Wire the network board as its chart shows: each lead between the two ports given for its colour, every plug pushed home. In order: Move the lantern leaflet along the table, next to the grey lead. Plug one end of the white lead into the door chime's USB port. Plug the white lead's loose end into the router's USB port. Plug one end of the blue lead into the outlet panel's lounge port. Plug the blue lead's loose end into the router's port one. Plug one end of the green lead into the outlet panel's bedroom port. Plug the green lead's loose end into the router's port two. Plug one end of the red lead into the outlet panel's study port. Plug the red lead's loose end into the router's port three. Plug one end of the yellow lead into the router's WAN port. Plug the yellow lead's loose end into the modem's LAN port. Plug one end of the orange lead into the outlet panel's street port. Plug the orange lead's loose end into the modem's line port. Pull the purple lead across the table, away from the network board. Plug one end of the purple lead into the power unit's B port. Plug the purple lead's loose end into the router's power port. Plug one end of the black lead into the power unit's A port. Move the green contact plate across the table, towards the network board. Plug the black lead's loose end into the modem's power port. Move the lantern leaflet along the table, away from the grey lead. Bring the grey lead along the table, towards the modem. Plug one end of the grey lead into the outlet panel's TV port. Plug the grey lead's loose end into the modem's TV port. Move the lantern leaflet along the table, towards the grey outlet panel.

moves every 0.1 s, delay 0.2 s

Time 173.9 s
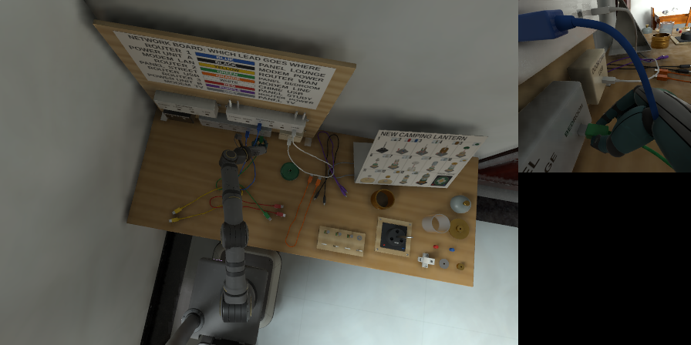C578 R508820353516564575595511471005t508526604i513549605m506538552e483758252

R500500503i504477489
R500500505t505523491
R499500507
hold
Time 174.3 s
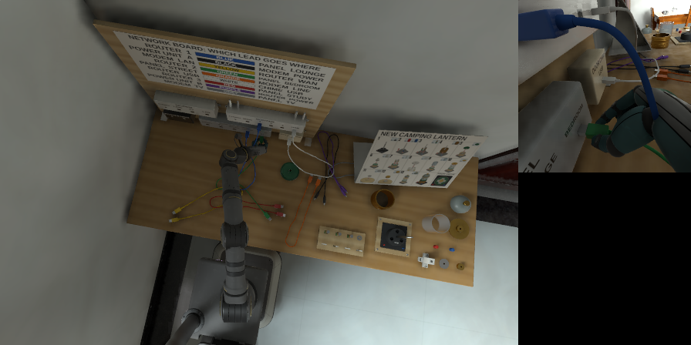C578 R508820353516564575595511471003t508527604i514549605m506538552e483759252

R499501506
hold
hold
Rt509521492
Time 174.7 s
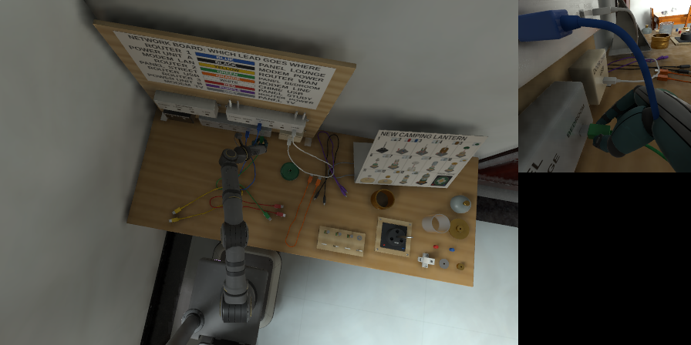C578 R508820354516564575595511470003t506528603i513549605m506538552e483760253

hold
R499501505500500501500
R498500504498503503500
R497499504496506506500
R497498504495509509500
R497498504494510510500
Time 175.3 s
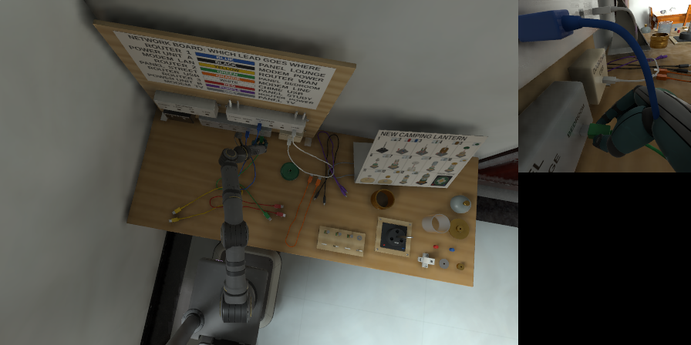C578 R508820353517565574594512469003t507528603i513550605m506538552e483760253

R498499504496507508500
R499500504
R500500504
R500501505500500501500
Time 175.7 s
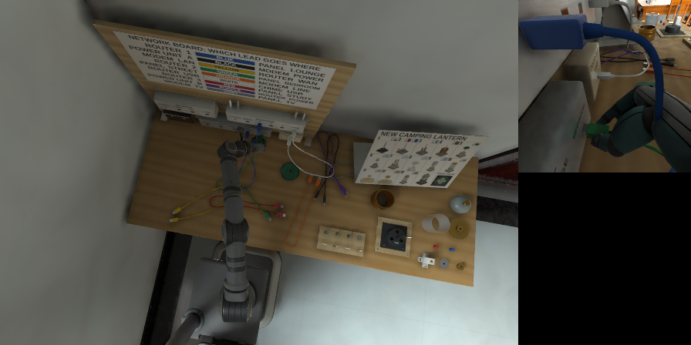C578 R507819354517571568589518459003t509528604i513549605m506538552e483767255

R500501505
hold
hold
hold
